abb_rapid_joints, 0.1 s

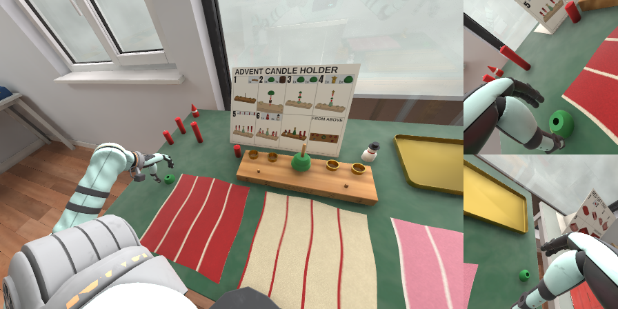R joints 52 36 16 95 66 -130 58, 610 -400 162, 0 0 -100, 97 -26 0, 81, tips 13 -10 103, 18 89 104, 3 90 105. L joints -27 37 55 123 89 -89 22, 261 563 48, 0 0 -100, -96 -28 0, 57, tips 13 -4 104, 18 -74 105, 4 -74 105. Torso joints 159. Base. Head 42 36. Camera 181 59 512, 44 54 -72, 65 -74 -16
T_ROB_R: MoveAbsJ [52.4,35.6,16.3,94.7,65.9,-129.6,58.2], vmax, fine, tool0;
T_ROB_R: g_MoveTo 80.6;
T_ROB_R: Set_thumb [12.6,-10.4,103.3];
T_ROB_R: Set_index [17.8,89.0,104.3];
T_ROB_R: Set_middle [3.4,89.6,105.3];
T_ROB_L: MoveAbsJ [-27.0,36.7,55.4,122.9,89.2,-88.9,22.4], vmax, fine, tool0;
T_ROB_L: g_MoveTo 56.9;
T_ROB_L: Set_thumb [12.8,-4.5,104.5];
T_ROB_L: Set_index [17.6,-73.8,105.3];
T_ROB_L: Set_middle [3.8,-74.1,105.2];
Set_torso [158.5];
Set_base [0.0,0.0,0.0];
Set_head [42.0,36.1];

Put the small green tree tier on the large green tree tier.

T_ROB_R: Set_thumb [12.6,-10.3,103.3];
T_ROB_L: MoveAbsJ [-26.2,35.1,53.9,122.4,86.9,-87.9,21.4], vmax, fine, tool0;
T_ROB_L: g_MoveTo 56.8;
T_ROB_L: Set_thumb [12.6,-4.4,104.5];
T_ROB_L: Set_index [17.7,-74.4,105.3];
T_ROB_L: Set_middle [3.8,-74.7,105.2];
Set_base [0.1,0.1,0.0];
